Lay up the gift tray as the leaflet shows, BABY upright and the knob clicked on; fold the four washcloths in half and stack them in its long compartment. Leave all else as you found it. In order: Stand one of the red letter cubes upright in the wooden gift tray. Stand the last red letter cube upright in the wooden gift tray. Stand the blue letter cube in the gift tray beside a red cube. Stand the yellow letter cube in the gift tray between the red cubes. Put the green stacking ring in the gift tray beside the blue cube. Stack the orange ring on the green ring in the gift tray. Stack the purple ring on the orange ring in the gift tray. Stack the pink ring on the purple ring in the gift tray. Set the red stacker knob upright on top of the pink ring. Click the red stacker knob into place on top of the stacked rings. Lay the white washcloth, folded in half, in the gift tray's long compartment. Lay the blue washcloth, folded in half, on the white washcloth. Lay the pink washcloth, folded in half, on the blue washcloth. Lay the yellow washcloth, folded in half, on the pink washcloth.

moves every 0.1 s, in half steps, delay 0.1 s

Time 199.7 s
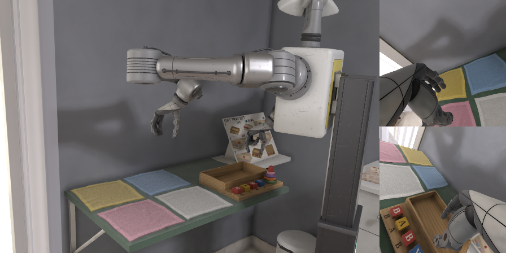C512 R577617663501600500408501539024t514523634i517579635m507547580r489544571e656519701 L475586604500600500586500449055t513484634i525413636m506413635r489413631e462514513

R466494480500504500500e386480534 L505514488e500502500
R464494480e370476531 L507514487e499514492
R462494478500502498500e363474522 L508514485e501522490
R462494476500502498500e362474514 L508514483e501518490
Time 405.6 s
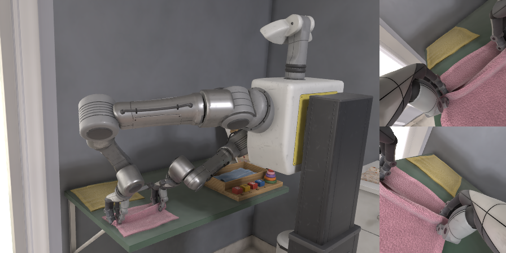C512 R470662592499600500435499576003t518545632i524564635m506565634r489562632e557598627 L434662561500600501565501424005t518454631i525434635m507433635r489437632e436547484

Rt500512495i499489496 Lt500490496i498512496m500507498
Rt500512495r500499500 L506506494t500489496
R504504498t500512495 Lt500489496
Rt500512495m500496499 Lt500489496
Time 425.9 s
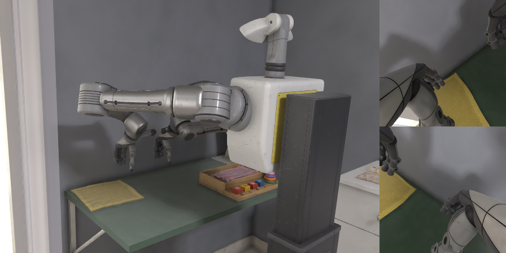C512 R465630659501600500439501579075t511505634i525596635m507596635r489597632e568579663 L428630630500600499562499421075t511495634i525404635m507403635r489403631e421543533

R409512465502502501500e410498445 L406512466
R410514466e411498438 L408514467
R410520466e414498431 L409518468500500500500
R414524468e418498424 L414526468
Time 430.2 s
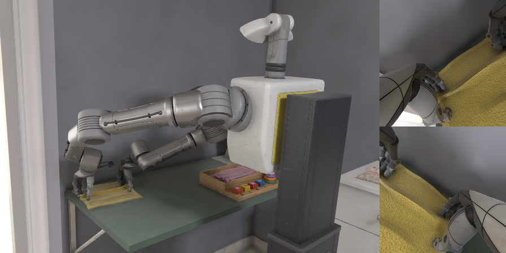C512 R426662645500600501439500579055t513516634i524586635m507590635r489588632e527583622 L388662617500600501561501420049t514479633i525416635m507411635r489411631e422564527

Rt499492500i500506500m500502501r500503500 L505504496t498513501i500492501
Rt499493500i501505500 Lt498510500i500493500
Rm500502501 Lm500497501
R506504499t500498500i501501500m500500501r500499500 L504506498t500501500i500497499m500499500r500502500
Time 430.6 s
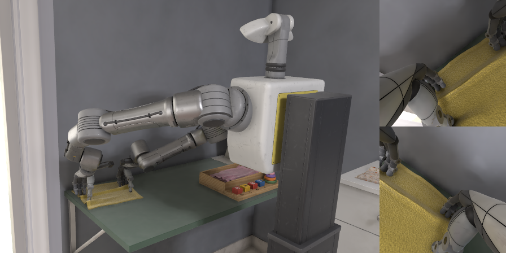C512 R426662645500600501439500579065t512510634i525592635m506590635r489592632e527583622 L388662616500600501561501420066t512491634i524409636m507409635r489408631e422564526

Rt500505500i500497500m500499500r500497500 Lt501490500i500504500m500502500r500506500
Rt501512500i499493500m500497500r500494500 Lt501481499i500509500m500504500
Rt501518499i499490500m500495500 L505508496t502474497i500512499m500507499
Rt501518498i499490499m500495499r500496500 L505508496t501480497i500512499m500507499r500503500
Rt501512499m500494500r500496500 Lt500490499m500508500r500506500
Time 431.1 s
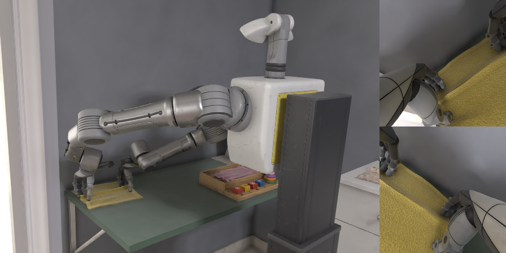C512 R426662645500600501439500579056t513516634i524587635m506589635r489587632e527583622 L388662617500600501561501420049t514478634i525414635m507411635r489414631e422564526

Rt500505500i500495500m500494500r500494500 Lt499499500m500507500r500508500
Rt499500500r500494500 L506508494t498503501m500506501r500507500
Rt499499500 Lt499504501i500503500r500505500
Rt499496500i501500500m500499500r500501500 Lt498507501i500500501m500501500r500499500
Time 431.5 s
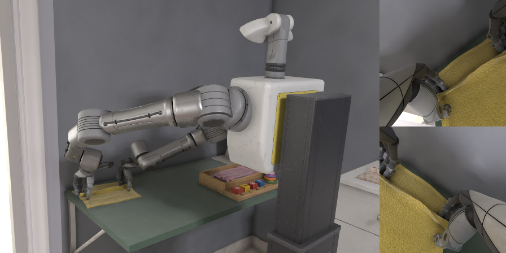C512 R426662645500600501439499579042t514525634i524582635m507584635r489581632e527583622 L388662617500600501561501420035t515470632i525420635m507418635r489422631e422564526

Rt498492500i500504500m500503500r500506500 Lt498512501i500495500m500497500r500492500
Rt498490500i500506500m500504500r500509500 Lt497515501i500492500m500494500r500488500
Rt498490500i500506500m500505500 Lt498514501i500492500m500494501
Rt498491501i501506501 Lt498514501i500492500m500494501
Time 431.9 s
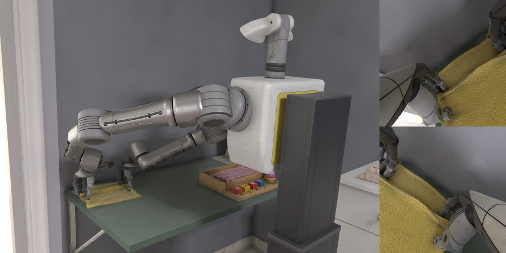C512 R426662645500600501439499579048t514520633i524583635m507585635r489585632e527583622 L388662617500600501561501420043t514476633i525418635m507416634r489416631e422564526

Rt499492501i501506501m500504501 Lt498512500i501493500m500494501
Ri501505500m500504501 Lt498511500i501493500
Rt499495500i501505500 L502506497t498510500m500494501
R506506499m500503501 Li501495501m500495502
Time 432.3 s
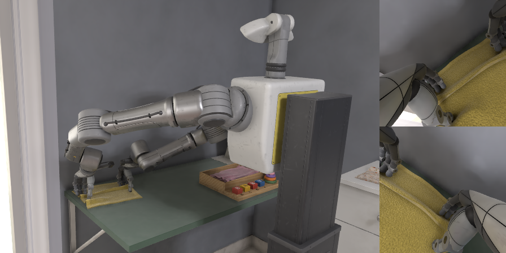C512 R426662645500600501439500579058t512513634i525587636m507588635r489588632e527583622 L388662616500600500561500420057t513486633i525412635m507413634r489411631e422564526

Rt500501500i500499500m500500501r500499500 Lt500502501i500498501m500497502r500502500
R506504499t500508500i500496500m500499500r500495500 L505508496t501490500i500504500m500501500r500505500
Rt501516498i499491499m500496499 Lt501481498i499509499m500504499r500506500
Rt502523497i499487499m500494499 L504508498t502474496i499513498m500506499r500504500
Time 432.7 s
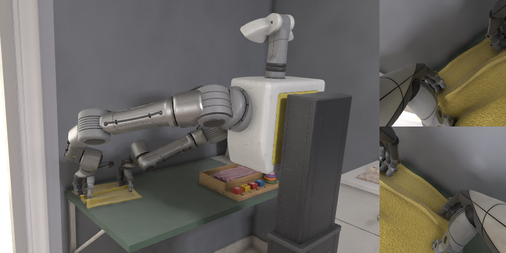C512 R426662644500600501439499579058t513514634i525589635m507588635r489587632e527583622 L388662616500600501561501420061t512490634i525411636m507413635r489413631e422564526

Rt501521496i499488498m500492499r500497500 L504506498t502477497i499512499r500502500
R506504499t500512498i500491499m500493500r500495500 Lt501484497i500510499m500508500r500504500
R507504497t499503500r500494500 Lt499495499r500505500
Rt498495501i500498500m500498500r500497500 L507506493t498503501i500502500m500503500r500503500
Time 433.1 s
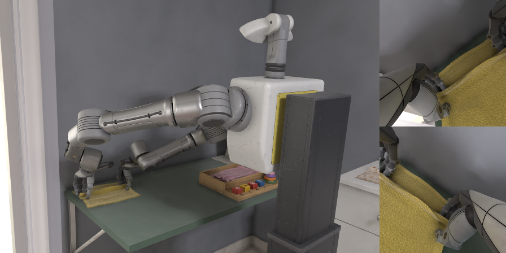C512 R426662645500600501439499579028t516535631i524578634m507582634r489582632e527583622 L388662617500600501561501420029t516465631i524422634m507417634r489418631e422564526

R508504495t497488502i500503501m500501501r500502500 Lt497513503i500496501m500499501r500498500
Rt497484502i500506501m500502501r500505500 L507504493t497516503i500494501m500498501r500495500
Rt497486502i500506501m500502501 Lt497515502i501493501m500498501
R507504497t498488502i500506501m500502501 Lt498513501i501494501
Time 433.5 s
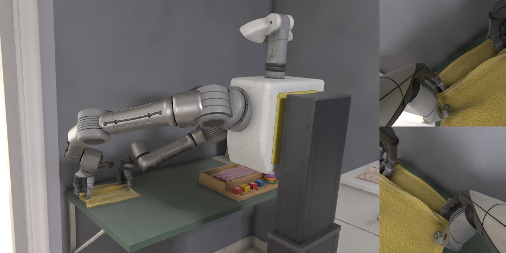C512 R426662645500600501439499579036t515527633i524578635m507582635r489581632e527583622 L388662616500600501561501420036t515472633i524422635m507418635r489419631e422563526

Rt498490501i501506501 Lt498511501i501495501m500499501
Rt498491501
R506504499t499494501i501502501m500499501r500499500 L502508497t500502500i500499500m500501500r500502500
Lt500495500i500502500r500505500
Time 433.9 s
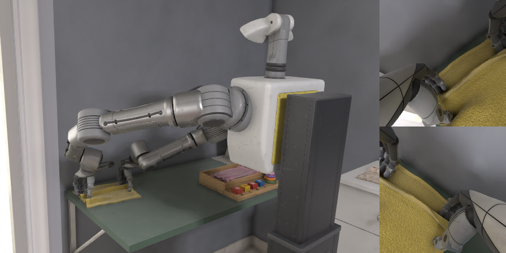C512 R426662644500600501439499579047t513519634i525582635m506583635r489583632e527583623 L388662616500600501561501420049t513482634i525418636m507417635r489417631e422563526

R506504499t500504500i500498500m500499500r500496500 L503506495t501488499i499505500m500502500r500506500
Rt501511498i499495499m500497499r500494500 Lt502481497i499509499m500504500
Rt501515497i499492498m500496498 Lt502477495i499512498m499506499
Rt502520496i499489498m500494499 Lt501483496i499512498m499507499r500503500
